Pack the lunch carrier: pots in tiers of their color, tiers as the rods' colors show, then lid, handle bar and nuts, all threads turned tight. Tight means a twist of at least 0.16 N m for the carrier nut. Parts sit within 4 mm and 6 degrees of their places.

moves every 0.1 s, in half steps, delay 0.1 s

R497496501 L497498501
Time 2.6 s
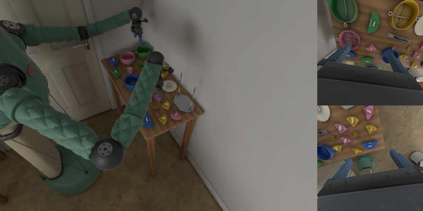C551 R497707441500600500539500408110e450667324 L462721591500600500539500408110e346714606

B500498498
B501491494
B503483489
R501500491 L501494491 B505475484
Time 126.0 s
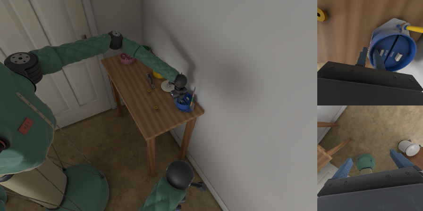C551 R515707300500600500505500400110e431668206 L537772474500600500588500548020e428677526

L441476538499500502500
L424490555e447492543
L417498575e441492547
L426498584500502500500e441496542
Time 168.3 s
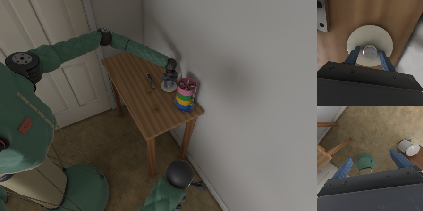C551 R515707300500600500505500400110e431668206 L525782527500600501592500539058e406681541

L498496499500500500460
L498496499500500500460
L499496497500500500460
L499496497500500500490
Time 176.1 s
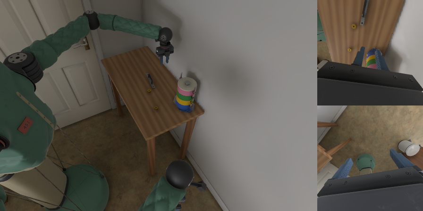C551 R515706300500600500505500400110e431667206 L510718521501600501592499540032e389658553

L417544572499506502500
L430564561
L443588550500504500500
L456602539500504500500
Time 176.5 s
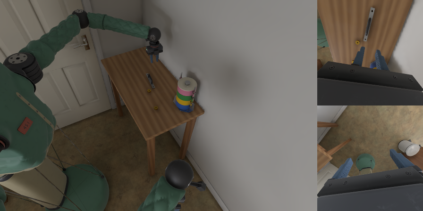C551 R515706300500600500505500400110e431668206 L494731537500600500593500537032e370660559

L468610528500504500500
L479610516500506500500e515524495
L485602510e527518493
L491588504501502498500e533518491
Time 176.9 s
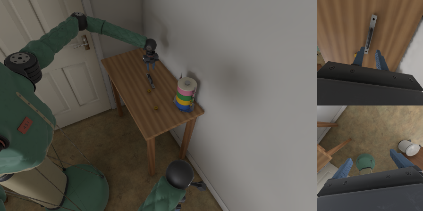C551 R515706300500600500505500400110e431668206 L488755542500600499594501533032e366665560

L495564501501502498500e526524492
L497538498e523518492
L497520498
hold
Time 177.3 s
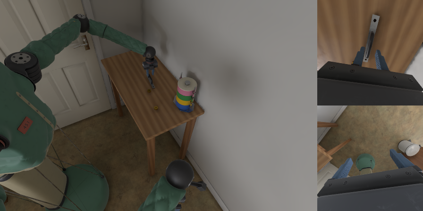C551 R515707300500600500505500400110e431668206 L487769543500600500595500532032e368668559

hold
hold
L497498498
L498508496502500501500
L498518496
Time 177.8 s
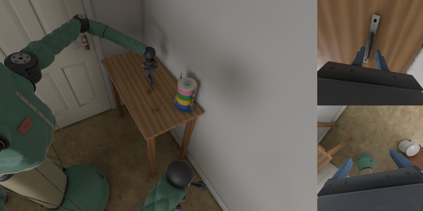C551 R515707300500600500505500400110e431668206 L487770543500600500595500532032e368668559

L498530496
L498538496
L498534496
L498522496500498500500
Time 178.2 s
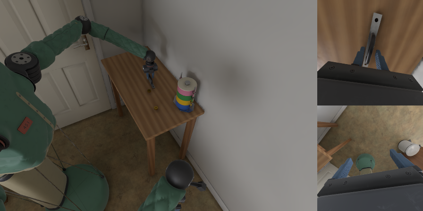C551 R515707300500600500505500400110e431668206 L487777543500600500595500532032e371670559

L497508498
hold
hold
L499494497500500500468
hold
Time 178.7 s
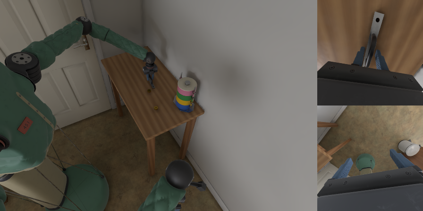C551 R515706300500600500505500400110e431668206 L486780543500600500594500533032e371671558

L498496499
hold
hold
hold
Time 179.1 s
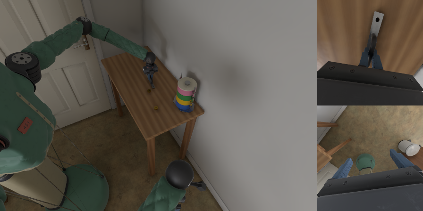C551 R515707300500600500505500400110e431668206 L487780543500600500594500533011e372671558

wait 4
L497496498
L496498500
hold
hold
hold
L497484498
L499466497501500498500
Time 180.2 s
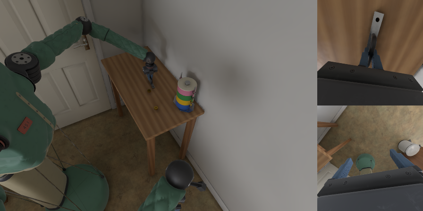C551 R515707300500600500505500400110e431668206 L486780543500600500594500533011e371671558

L499438497
L499412495
L502392492500498500500e496476502
L505382491499496502500e502476501
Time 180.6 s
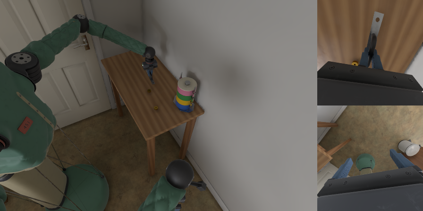C551 R515706300500600500505500400110e431668206 L486765542501600501594499533011e367668560

L508382486499496502500e507478500
L513386482500496500500e513482498
L520384477500496500500e528482495
L524390470500494500500
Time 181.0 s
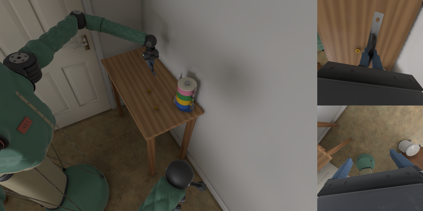C551 R515707300500600500505500400110e431667206 L489740540500600500593500536011e365662560

L535392460
L543402449500496500500
L556422435500496500500
L565444427500496500500
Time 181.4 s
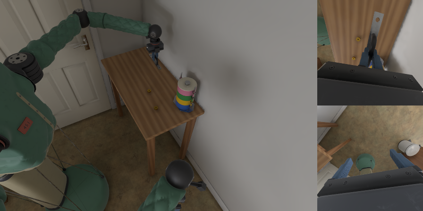C551 R515706300500600500505500400110e431668206 L498719531500600500592500540011e371659559

L575464419500496500500e607492463
L576486417502494501500
L575494414
L576496412501496498500
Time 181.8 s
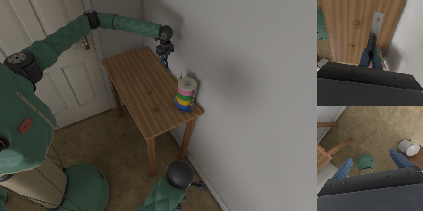C551 R515707300500600500505500400110e431668206 L515714513499600501590500543011e390657552

L574494416499494497500e605502443
L574494416e603500437
L573494418500496500500e602502432
L571496421500496500500
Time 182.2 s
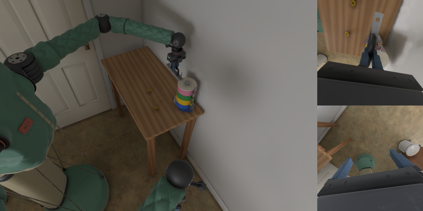C551 R515707300500600500505500400110e431668206 L532714494500600500589500546011e410657542

L563496428
L550496441501498498500
L532494461
L517494478
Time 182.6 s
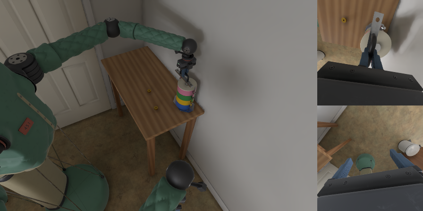C551 R516707300500600500505500400110e431668206 L545714480500600501588500548011e425658530

L505496491
hold
hold
hold
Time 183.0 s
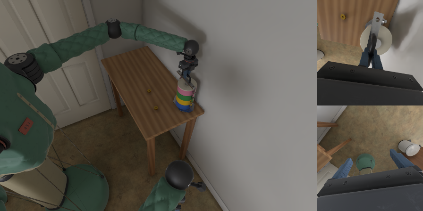C551 R515706300500600500505500400110e431668206 L547713478500600501588500548011e428658527

hold
L498496499
hold
L497494501
hold
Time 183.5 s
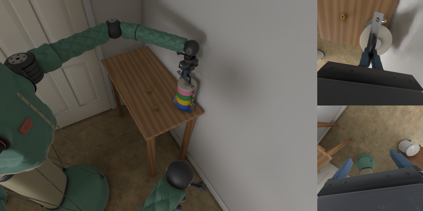C551 R515707300500600500505500400110e431668206 L547714478500600501588500548011e428658527

L497496501
hold
hold
L508496507
L516498512
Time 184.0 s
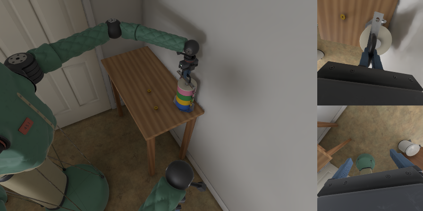C551 R515707300500600500505500400110e431668206 L547714478500600501588500548011e428658527

L520502514
L518508513
L511510509e527508474
L502512504e518506481
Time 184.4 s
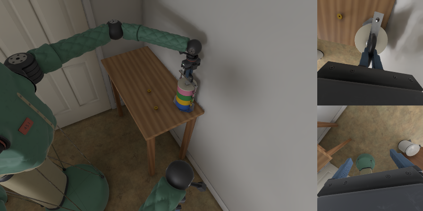C551 R515707300500600500505500400110e431668206 L551715481500600500588500548011e431659525

L497510501
L496508500
hold
hold
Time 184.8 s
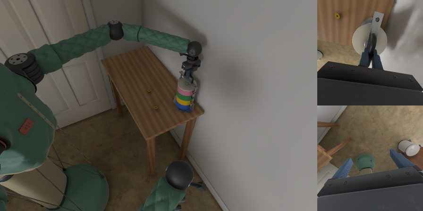C551 R515706300500600500505500400110e431668206 L552718482500600501588500548011e431659525

hold
hold
L497508498
L497520498501500498500
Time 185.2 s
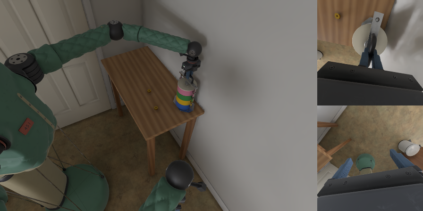C551 R515707300500600500505500400110e431668206 L552718482500600501588500548011e431659525

L497522498
L498516499
L498508499
hold
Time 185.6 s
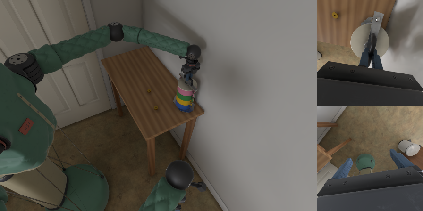C551 R515707300500600500505500400110e431668206 L552723481501600501588499548011e431661525

hold
L496496500
hold
L498496499
hold
L497496501500500500522
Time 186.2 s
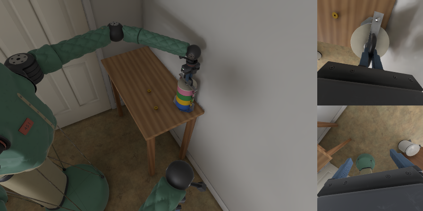C551 R515707300500600500505500400110e431668206 L552723481501600501588499548011e431661525

hold
hold
hold
hold
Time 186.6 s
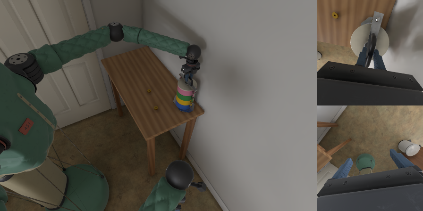C551 R515707300500600500505500400110e431668206 L552723482501600501588499548032e431661525

hold
L497492498
L497480498
L493464500
L483444506
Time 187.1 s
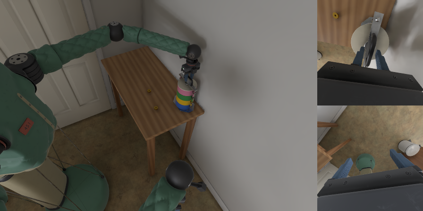C551 R515707300500600500505500400110e431668206 L552722481501600501588499548033e431661525

L463440516499500502517
L432456530e464488535
L404476542500502500500e438492552
L389488552
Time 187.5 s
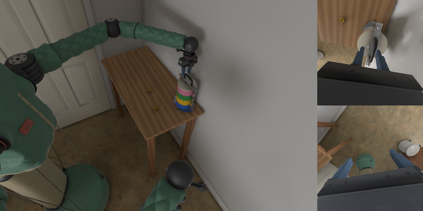C551 R515707300500600500505500400110e431668206 L544711485500600501588500548033e424657531

L387498552499502502500
L388500550499504502500
L391508548e416506549
L391520548499502502500e412506544
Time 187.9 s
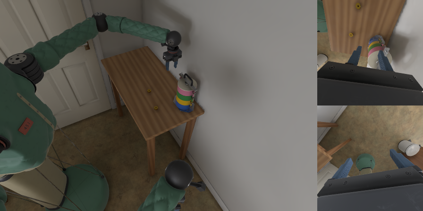C551 R515706300500600500505500400110e431668206 L520710496501600501589499546050e403657546

L396538544499504502500e416514537
L409562537500504500500e431520527
L425582533500504500500e445522519
L441598526e463524511
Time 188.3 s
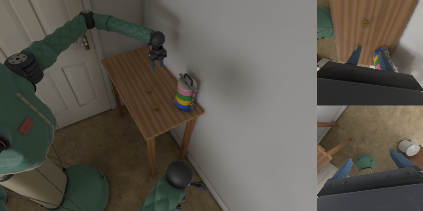C551 R515706300500600500505500400110e431668206 L498719506501600501590499543050e381659556

L454608520500502500500e478524506
L466612510500504500500e498526499
L474614508
L480614507500502500500
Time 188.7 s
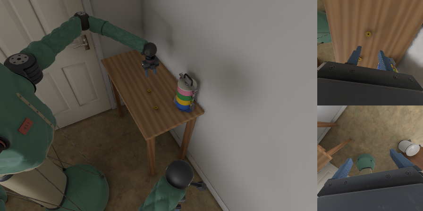C551 R515707300500600500505500400110e432669206 L488743511500600500591500541050e372664559

L486608504500502500500
L491592499500502500500
L496572500e532522489
L497546498
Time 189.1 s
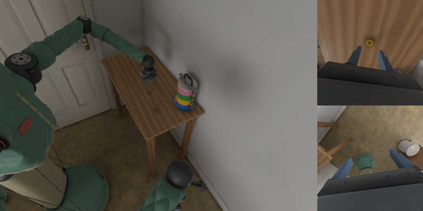C551 R515707300500600500505500400110e431668206 L485767512500600500592500540050e373670558

L498524499
hold
L497498498
hold
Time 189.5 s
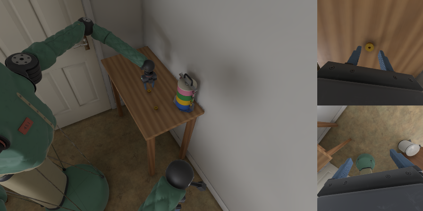C551 R515707300500600500505500400110e431668206 L485774513500600500592500540050e375672557

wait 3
L499496497
hold
hold
L498504496
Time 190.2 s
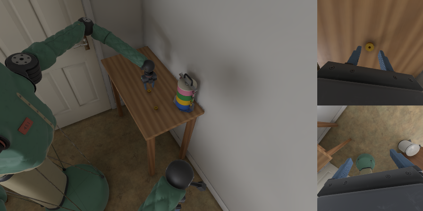C551 R515707300500600500505500400110e431668206 L485774512500600500592500540050e375672557

L498516496501502498500
L498530496
L498538496
L498530496
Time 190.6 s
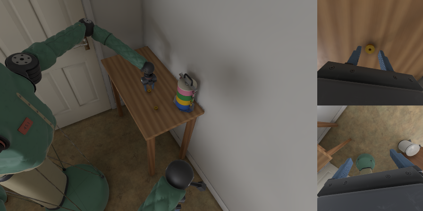C551 R515706300500600500505500400110e431668206 L485780512501600500592499539050e376673557

L498520499
L498506499
hold
L497496498500500500460
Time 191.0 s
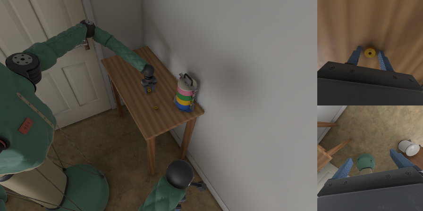C551 R515707300500600500505500400110e431668206 L485784512501600500592499539050e378675556

L498496499500500500460
L499496497500500500460
L499496497500502500490
L498496499500500500490
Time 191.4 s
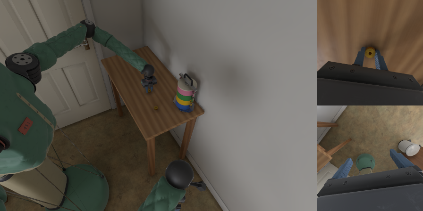C551 R515706300500600500505500400110e431668206 L485784512500600500592500539029e378675556

L497496498500500500490
L497496498
hold
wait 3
L499482497
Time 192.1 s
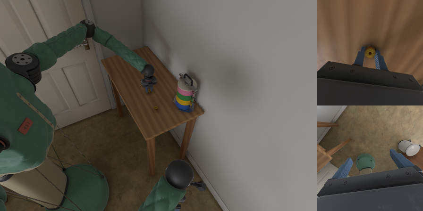C551 R515706300500600500505500400110e431668206 L485784512500600500592500538029e378675556

L499464497
L498436499502498501500e504484500
L499410497e501476503
L502390497500498500500e498474503
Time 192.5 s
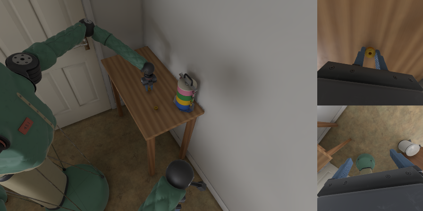C551 R515707300500600500505500400110e431668206 L485777512500600501592500539029e376673557

L505382496e498472503
L510376494500496500500
L515382495
L520384493499496502500
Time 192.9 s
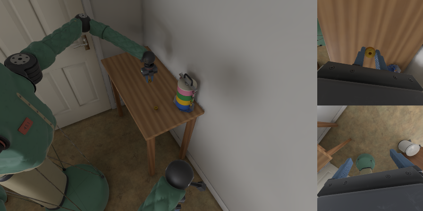C551 R515706300500600500505500400110e431668206 L487752511501600501591499541029e372666559

L528380491
L538384487500496500500e544478488
L547392486e558474483
L564404481502496501500
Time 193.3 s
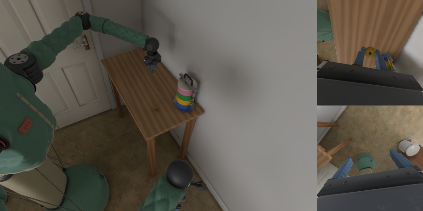C551 R515707300500600500505500400110e432669206 L493728510500600500590500543029e375661558

L582416478
L596444474501496498500
L603470474501496498500
L608486473e619496437
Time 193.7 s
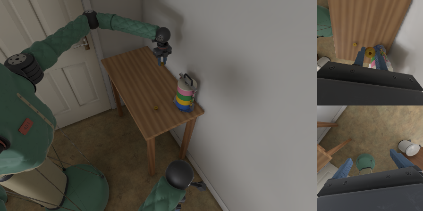C551 R515707300500600500505500400110e432669206 L511711506500600500589500546029e392657552

L608494473501498498500e614500434
L592496477501496498500e600502435
L574498480e585502441
L550498485
